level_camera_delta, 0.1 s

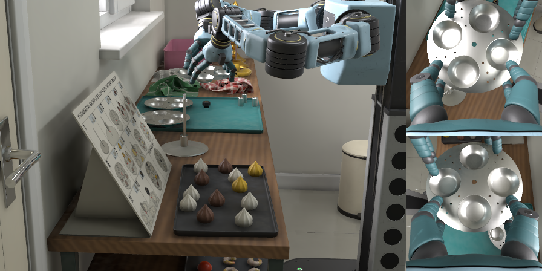R 12 356 1861, -2 82 -57, -100 1 5, 109, tips 19 -62 131, 19 62 131, -19 63 131, -19 -62 131. L 28 356 1749, -17 82 55, 95 0 30, 108, tips 19 62 131, 19 -62 131, -19 -63 131, -19 62 131. Base. Camera 564, 0 30 95, 100 -1 0

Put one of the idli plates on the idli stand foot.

R476500436500500501499t500501500i500500500m500490502r500508502 L476500442500500500500t500500500i500501500m500514504r500493502 B500500500
